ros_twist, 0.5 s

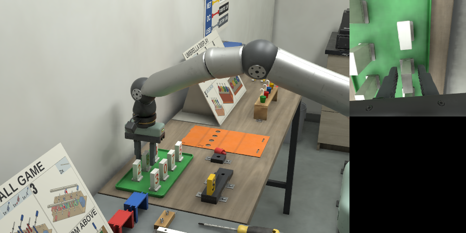R 708 64 37, 0 0 -100, 100 5 0, 34. Base. Camera 150 1283 732, 33 -86 -38, -93 -36 0

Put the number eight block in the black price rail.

twist: {linear: {x: 0.000, y: 0.000, z: 0.000}, angular: {x: 0.00, y: 0.00, z: 0.00}}
gripper: {position: 0.000}
cmd_vel: {linear: {x: 0.000, y: 0.000}, angular: {z: 0.000}}
